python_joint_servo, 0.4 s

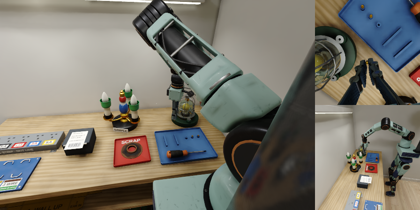R joints -27 65 -46 85 54 55 83, 592 -18 92, -1 0 -100, -87 48 1, 7. Torso joints 453. Base. Camera -87 187 580, 85 -13 -51, -14 -99 2
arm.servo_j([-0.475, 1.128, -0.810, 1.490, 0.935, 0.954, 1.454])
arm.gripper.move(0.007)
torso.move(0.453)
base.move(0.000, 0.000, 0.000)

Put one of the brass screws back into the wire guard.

arm.servo_j([-0.346, 1.272, -0.851, 1.032, 0.898, 1.173, 1.645])
arm.gripper.move(0.000)
torso.move(0.454)
